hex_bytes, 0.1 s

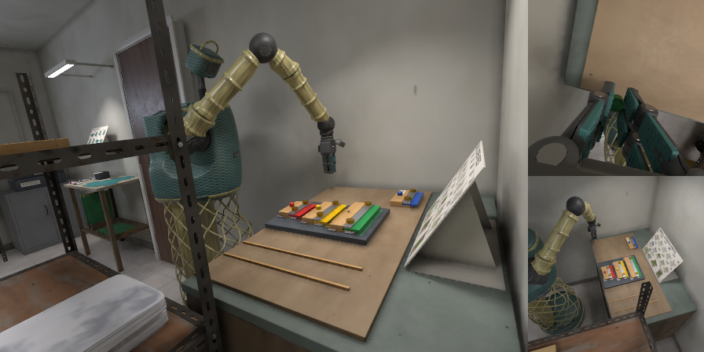R 311 279 1394, 1 100 0, -60 1 -80, 16. Camera 404, -2 19 98, 99 12 0

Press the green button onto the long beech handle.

8B19217F5800800800FFF
